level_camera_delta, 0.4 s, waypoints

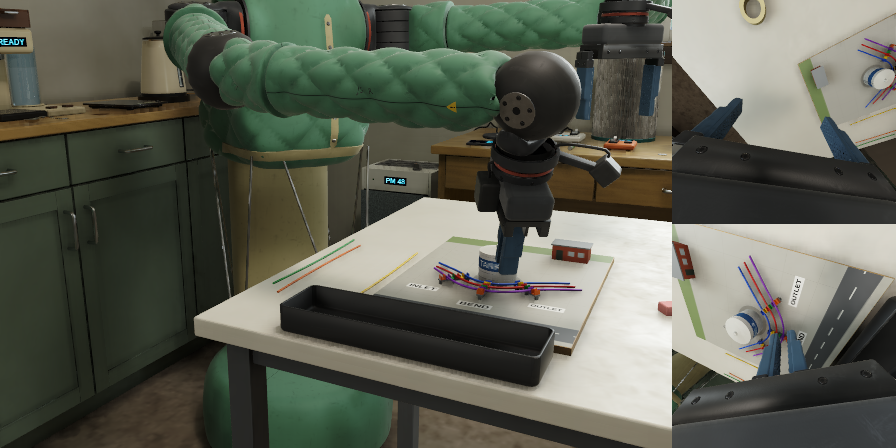R 200 240 744, 1 93 36, -3 36 -93, 11. L 414 88 987, 0 100 0, -93 0 -37, 110. Camera 1048, 0 25 97, 100 1 0

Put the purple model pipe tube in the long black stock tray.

R508542514500499499500 L500500500500500500500
